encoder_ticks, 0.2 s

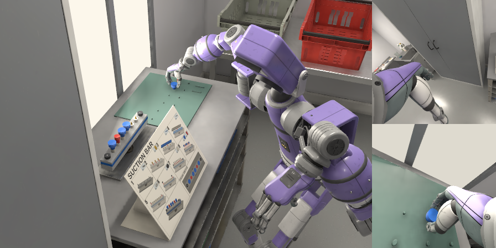R joints 107 121 -122 71 91 -18 30, 83 -785 816, 0 0 -100, 34 -94 0, 35, tips 15 22 124, 23 72 125, 6 71 125, -10 40 66. L joints 112 69 -25 103 80 -115 23, 434 388 1221, 0 0 -100, -100 0 0, 96, tips 15 12 123, 21 -106 124, 4 -106 125, -13 -107 122. Torso joints 397. Base. Camera 959 881 2033, -39 -68 -62, -87 50 0
3267,3423,665,2858,3087,1839,2384,35,15,22,124,23,72,125,6,71,125,-10,40,66,3319,2836,1762,3219,2959,743,2310,96,15,12,123,21,-106,124,4,-106,125,-13,-107,122,397,0,0,2048

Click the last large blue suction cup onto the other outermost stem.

3266,3423,666,2858,3086,1839,2386,27,15,26,124,23,68,125,6,66,125,-10,41,66,3319,2836,1762,3219,2959,743,2310,96,15,12,123,21,-106,124,4,-106,125,-13,-107,122,397,0,0,2048
